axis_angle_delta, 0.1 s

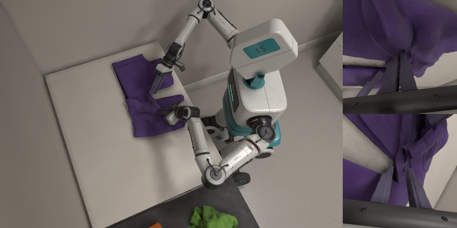R 525 -113 855, 44 51 -74, 48 56 67, 28. L 482 15 861, 47 -44 -77, 69 72 0, 3. Base. Camera 560 737 2243, -8 -45 -89, -100 6 6

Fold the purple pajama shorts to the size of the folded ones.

right position: 0.5 0.5 -0.7
left position: 0.0 0.0 0.0; gripper: 0.2
base: 0.0 0.0 0.0
